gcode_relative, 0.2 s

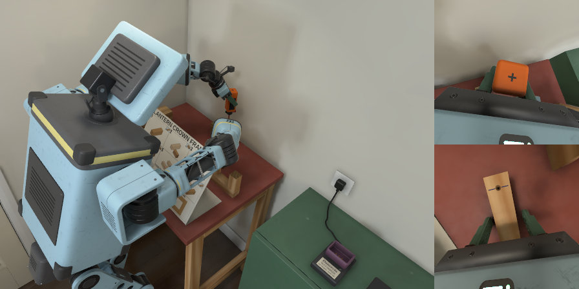R 599 20 20, 5 25 -97, 98 -22 -1, 64. L 740 73 247, 57 -30 -77, -46 -89 0, 42. Base. Camera -239 -782 1072, 55 52 -65, 73 -67 8

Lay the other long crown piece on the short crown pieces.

T1 G91 G1 X0.0 Y0.4 Z-0.4 A0.0 B0.0 C0.0 S24.3
T2 G91 G1 X0.0 Y0.0 Z0.0 A0.0 B0.0 C0.0 S31.8
